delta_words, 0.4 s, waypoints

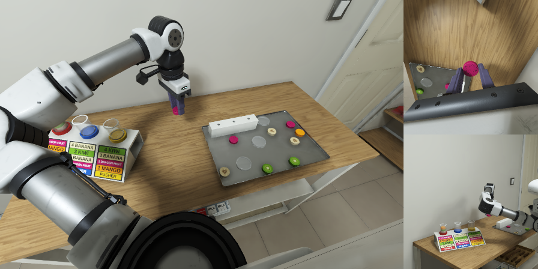R -83 351 428, 0 100 1, -63 -1 77, 35. Base. Head -15 49. Camera 506, 0 75 66, 100 0 0

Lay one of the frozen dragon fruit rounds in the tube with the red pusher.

R left 152 up 20 near 9 tipaway 0 close 3
